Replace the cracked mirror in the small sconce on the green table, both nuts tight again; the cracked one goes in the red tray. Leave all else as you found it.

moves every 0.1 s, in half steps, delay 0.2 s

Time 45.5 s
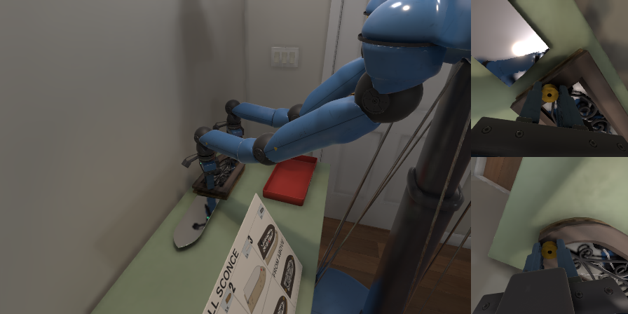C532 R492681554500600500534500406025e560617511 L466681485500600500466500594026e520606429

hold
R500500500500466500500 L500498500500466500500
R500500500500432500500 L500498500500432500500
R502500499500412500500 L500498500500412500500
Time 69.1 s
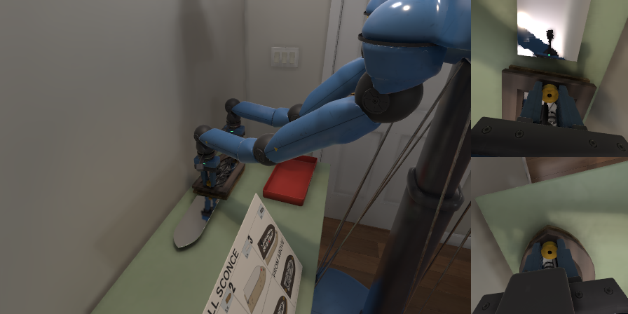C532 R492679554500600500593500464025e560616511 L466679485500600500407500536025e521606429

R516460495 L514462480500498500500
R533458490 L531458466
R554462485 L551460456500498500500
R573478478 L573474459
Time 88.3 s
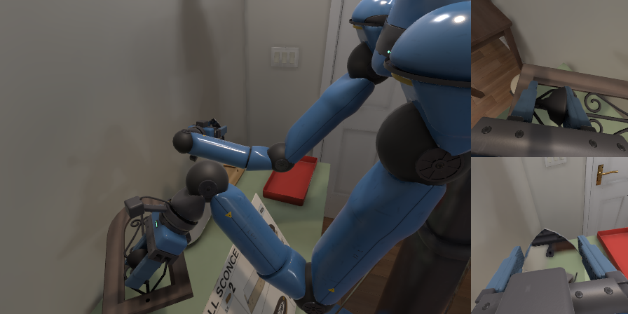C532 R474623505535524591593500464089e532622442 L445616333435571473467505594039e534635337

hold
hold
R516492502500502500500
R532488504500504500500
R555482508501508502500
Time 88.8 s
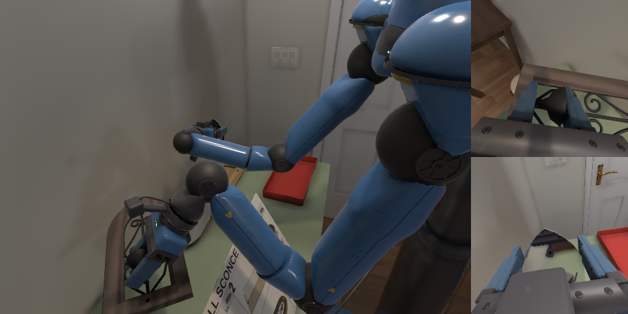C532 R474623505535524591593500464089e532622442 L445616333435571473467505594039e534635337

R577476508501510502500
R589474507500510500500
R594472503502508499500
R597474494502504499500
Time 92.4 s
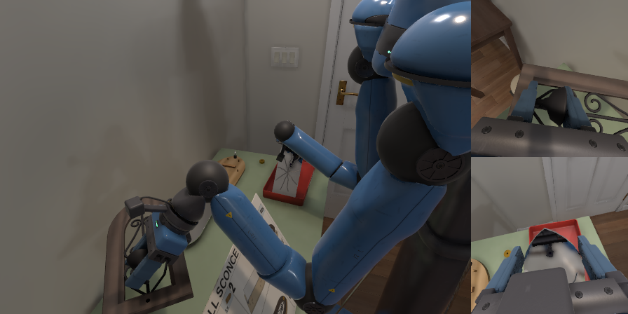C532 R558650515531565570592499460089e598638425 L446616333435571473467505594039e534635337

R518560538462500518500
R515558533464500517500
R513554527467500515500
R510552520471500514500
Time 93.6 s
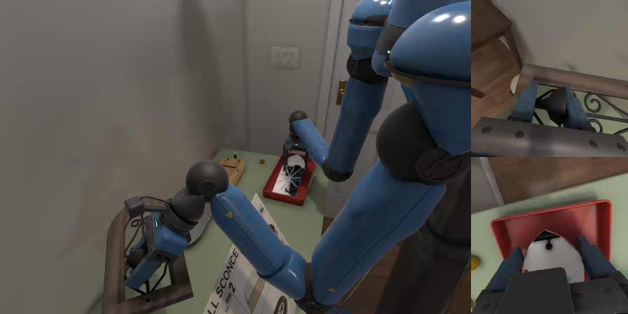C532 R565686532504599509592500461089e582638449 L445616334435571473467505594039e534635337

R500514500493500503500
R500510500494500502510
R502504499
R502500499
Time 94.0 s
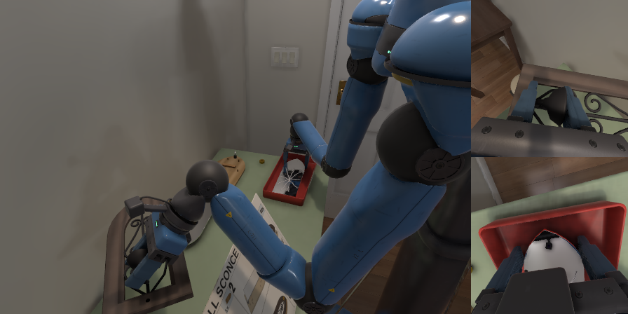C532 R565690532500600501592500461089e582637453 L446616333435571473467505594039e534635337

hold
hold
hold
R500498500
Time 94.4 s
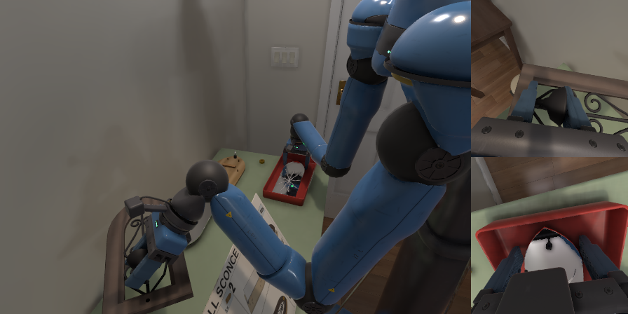C532 R565691532500600500592500461094e582637454 L445616333435571473467505594039e534635337

R500490500
R500480500
R502466499
R502452499
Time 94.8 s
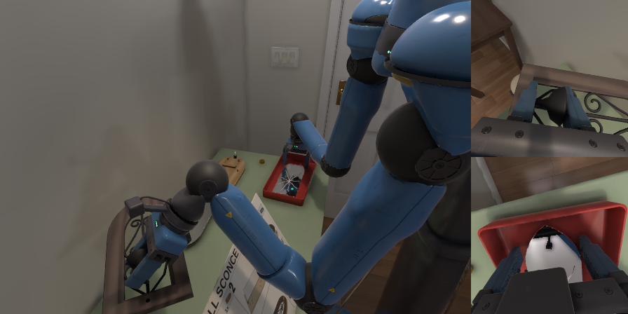C532 R565690532500600500592500461094e581637454 L445616333435571473467505594039e534635337

R500448500
R500450500
R501462502
R501476502
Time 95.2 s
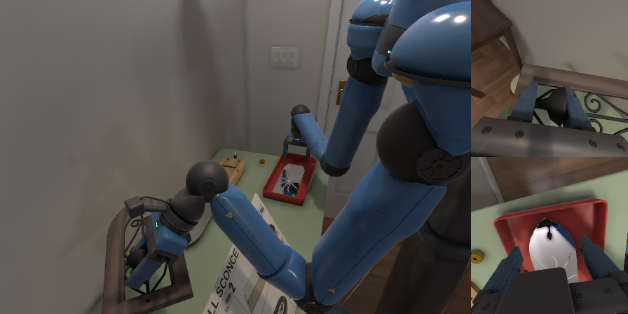C532 R565681532500600500592500461094e581637455 L446616333435571473467505594039e534635337

R500488500
hold
hold
R484498498504492500500
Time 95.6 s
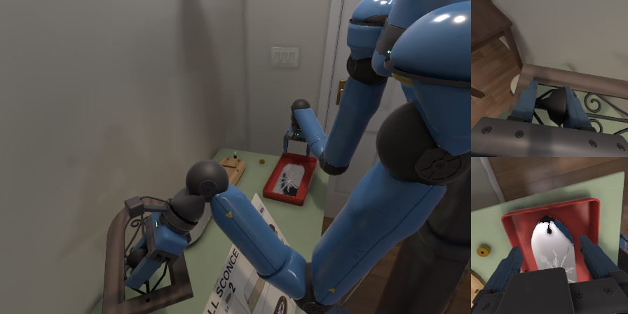C532 R565675532500600500592500461094e581637456 L445616333435571473467505594039e534635337

R464496495510480503500
R433494488517464504500
R406490482523452504500
R391486475526444505500
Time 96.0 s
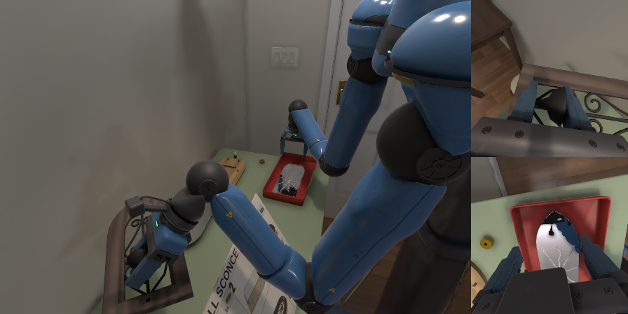C532 R559674531499600505596503471094e581637454 L446616334435571473467505594039e534635337

R387484470528440506500
R386482462529438508500
R386480457526436507500
R386480453525436507500
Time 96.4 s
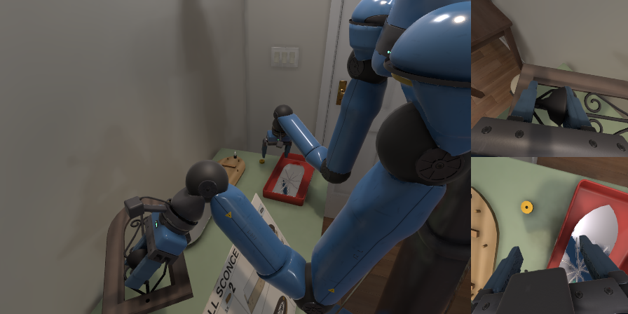C532 R535672525489597523599507515094e579638446 L445616333435571473467505594039e534635337

R387482449524436506500
R390484445524438506500
R389486443523438504500
R391492438522438502500
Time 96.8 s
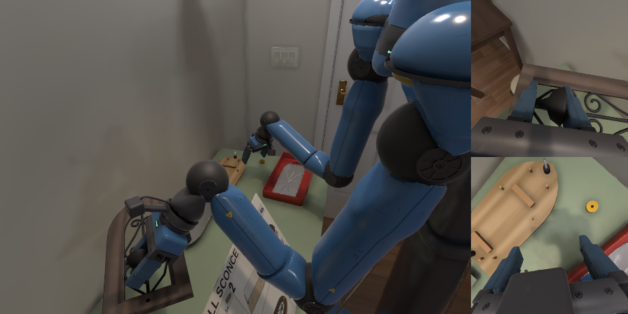C532 R510668514472591531580504560094e580639441 L446616333435571473467505594039e534635337

R392496436520438501500
R395502432518438497500
R398504429517440495500
R403510425515440494500
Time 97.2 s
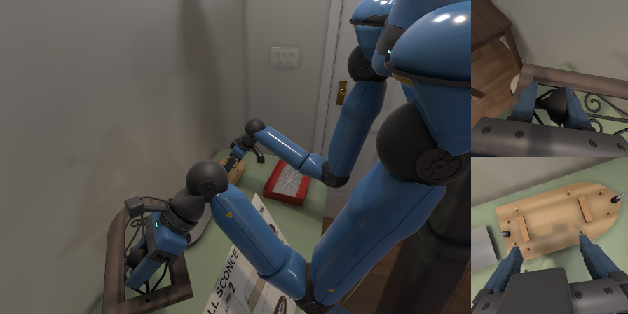C532 R487666500458586529544492589094e577639441 L446616333435571473467505594039e534635337

R406512421513440490500
R412516415514442486500
R419518410513442484500
R427518404510440483500
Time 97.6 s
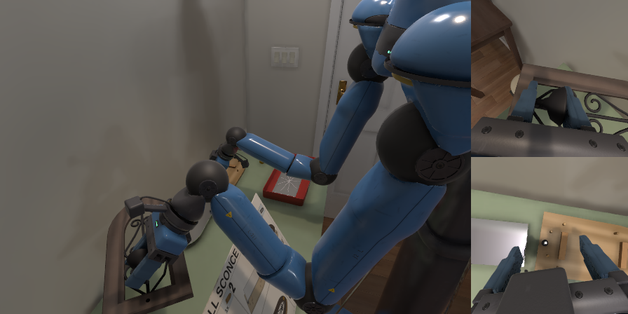C532 R465669483453586519500479598094e567637443 L446616333435571473467505594039e534635337

R437518398509440479500
R450516393509442475500
R462514388508440471500
R475508383507440469500
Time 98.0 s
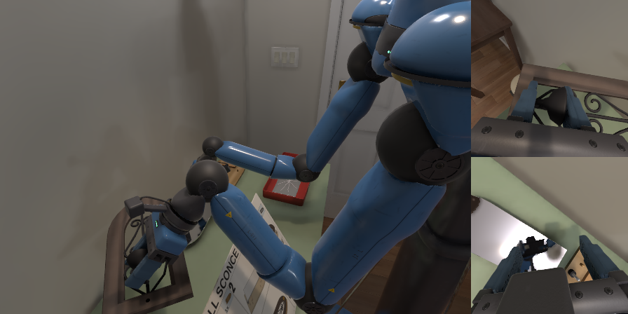C532 R450673461461592506454474585094e553633443 L445616333435571473467505594039e534635337

R487502382506440467500
R502496387506444467500
R511492399504450468500
R513492424503462475500
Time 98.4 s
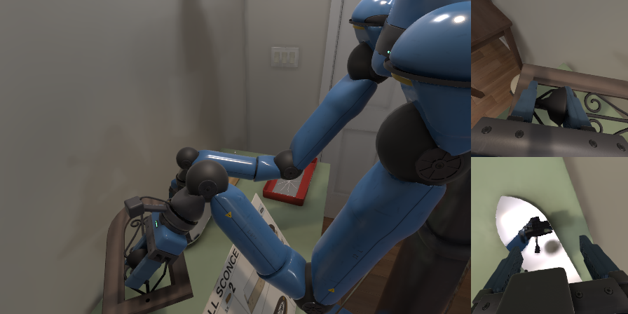C532 R446675435483599499417486553094e537625437 L445616333435571473467505594039e534635337

R508492451502476484500
R506496478501488493500
hold
hold
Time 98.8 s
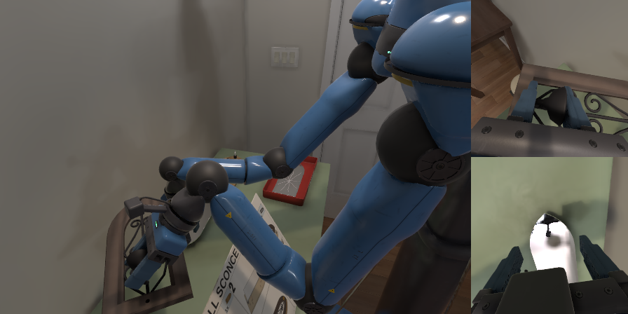C532 R448674420500600500405500530094e528619429 L445616333435571473467505594039e534635337

hold
R500498500
hold
hold
R498498501
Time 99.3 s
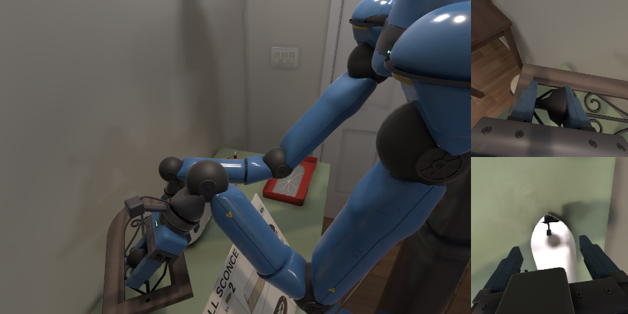C532 R448674420500600500405500530094e528618429 L445616333435571473467505594039e534635337

hold
hold
R502500499
hold
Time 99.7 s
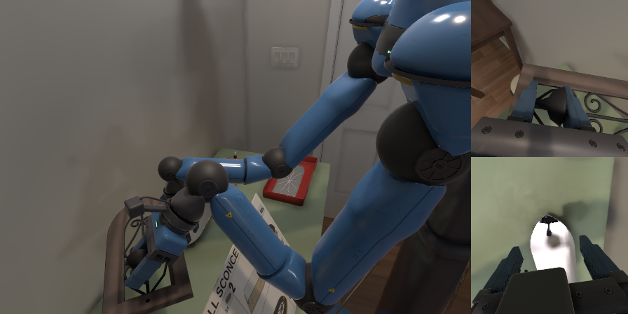C532 R448673420500600500405500530094e527618429 L445616333435571473467505594039e534635337

R502502499
R500508500
R500518500
R499528498
R501536497
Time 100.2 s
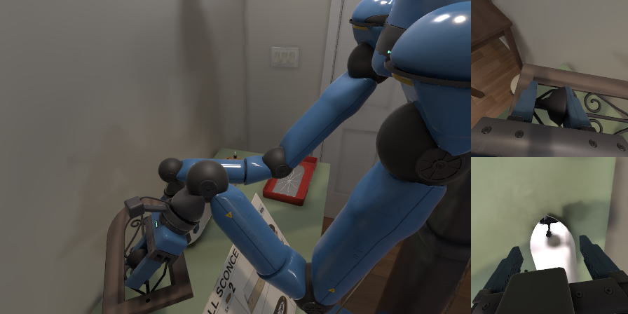C532 R448675420500600500405500530094e527618429 L445616333435571473467505594039e534635337

R501540497
R500538500
R500532500
R500526500
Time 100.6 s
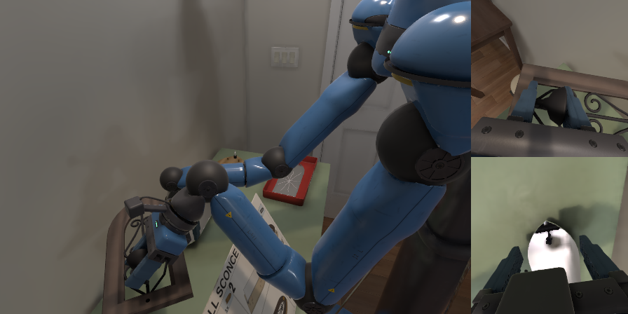C532 R448683420500600500405500530094e527618429 L445616333435571473467505594039e534635337

R500520500
R500514500
R502508499
R502504499500500500460
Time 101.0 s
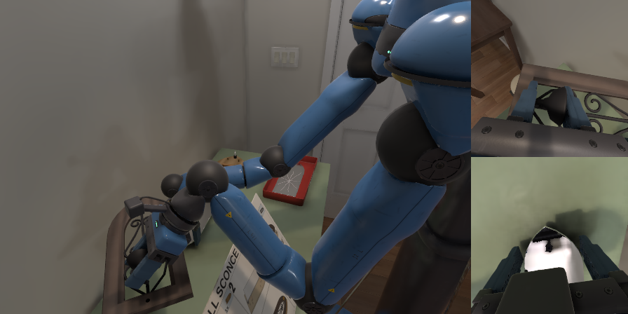C532 R447689420500600500405500530094e526617429 L445616333435571473467505594039e534635337

R502502499500500500460
R500500500498500501460
hold
R501498502500500500490
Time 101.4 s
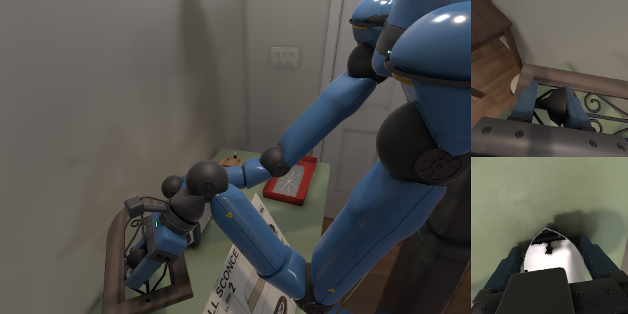C532 R447690420500600500405500530091e526617429 L445616333435571473467505594039e534635337

R501498502500500500490
R500496500498500501490
R502492499496500501500
R502484499491500504500
R501476502484500504500
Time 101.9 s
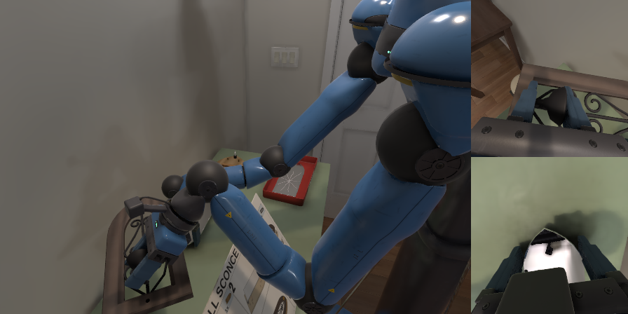C532 R447690420500600499405500530090e526617429 L445616333435571473467505594039e534635337

R501466504479500506500
R502456506471500509500
R504444511465500510500
R507432519460500512500
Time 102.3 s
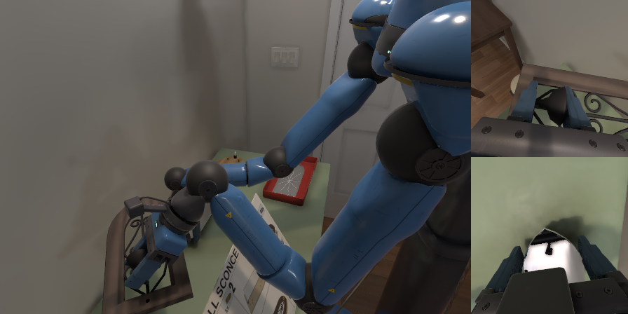C532 R447685420496599488405500530090e529620432 L445616333435571473467505594039e534635337

R510426524458500515500
R513426532458500515500
R513426538458498513500
R515430543458498513500
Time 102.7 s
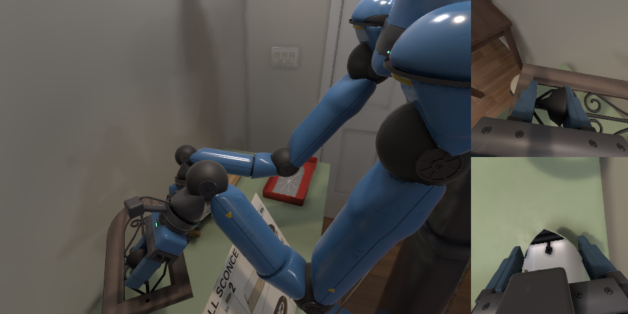C532 R448673423488592464405500530090e536625440 L445616333435571473467505594039e534635337

R515434548460500514500
R517438553460500514500
R519444559458500513500
R521450563460500512500
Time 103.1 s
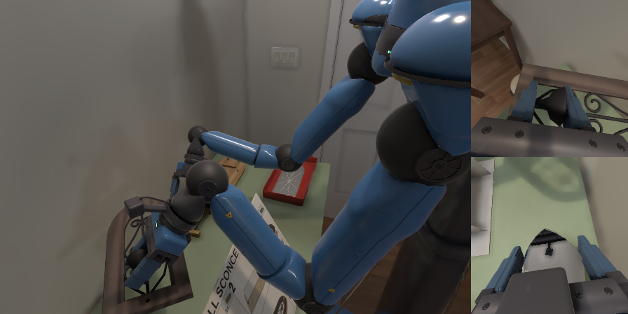C532 R452656433479572434405500530090e540626449 L445616333435571473467505594039e534635337

R521454567460500514500
R521458569460500514500
R521460563466500512500
R518456549475498508500
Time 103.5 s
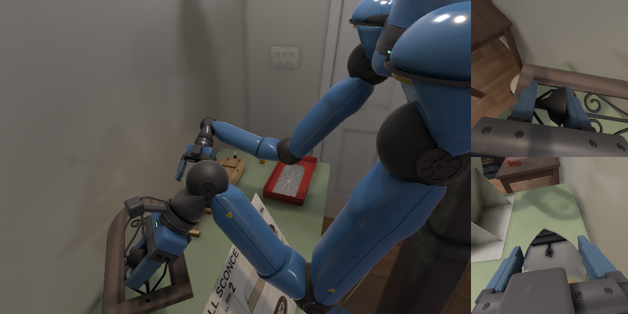C532 R456644446473546415405500530090e542625459 L446616333435571473467505594039e534635337

R511448532485498506500
R505446513493500503500
R503450503
R502462499
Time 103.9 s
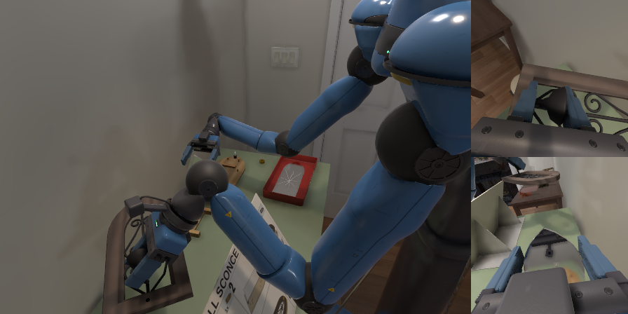C532 R459634458471525408405500530090e542622466 L445616334435571473467505594039e534635337

R500478500
R500492500
hold
hold
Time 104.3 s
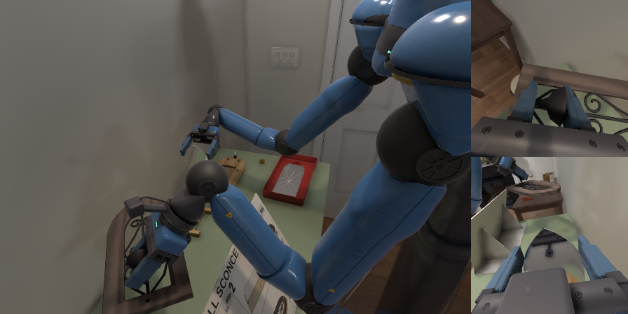C532 R459626458471524408405500530090e541622467 L445616333435571473467505594039e534635337

R502498499
hold
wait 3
R502488506500508500500
R500474511500520500500
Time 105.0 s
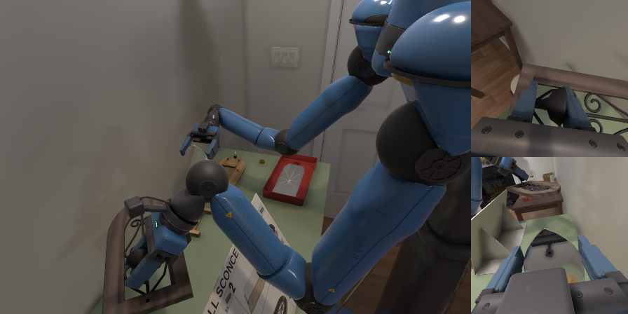C532 R459626458471524407405500530090e541622467 L445616333435571473467505594039e534635337

R497456520500536500500
R497442529500548500500
R497436536498556501500
R497436536499560503500
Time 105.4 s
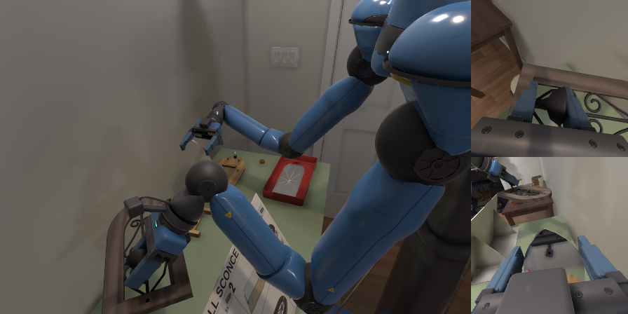C532 R459621461457525413410500544090e546625465 L445616333435571473467505594039e534635337

R499440535499562503500
R501444534498562501500
R505454533500562500500
R507464529501562502500
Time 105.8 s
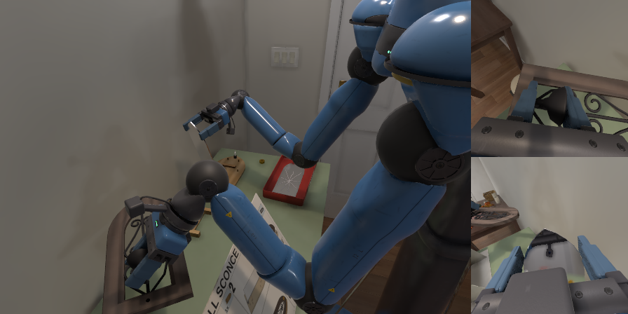C532 R458608469423525441439500579089e557632459 L446616333435571473467505594039e534635337

R510474526499562503500
R513482523500562500500
R515492522500562500500
R517500521500562500500
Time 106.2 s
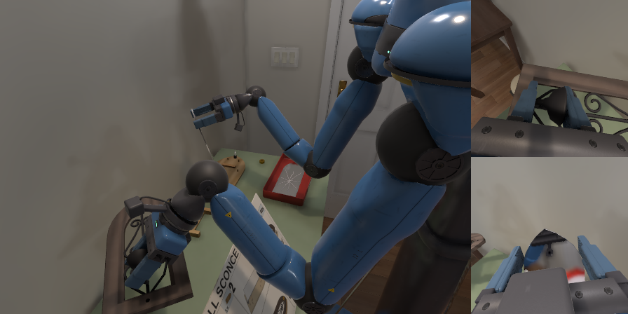C532 R459600476405524483482500598089e566636450 L445616333435571473466505594039e534635337

R519510520500560500500
R521516520500560500500
R521522520499560498500
R521526520499560498500
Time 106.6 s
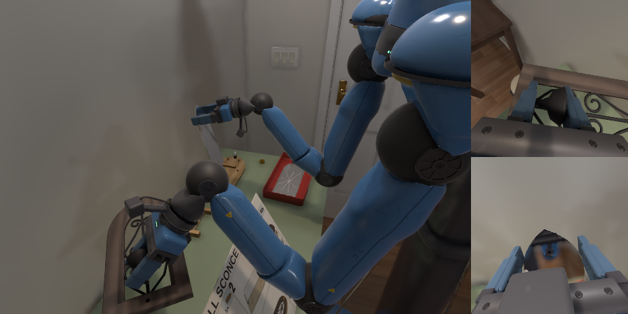C532 R463600481407524528529500596089e573638441 L445616333435571473467505594039e534635337

R520532524499560498500
R519536527499562498500
R518536529499564498500
R517536532498564501500
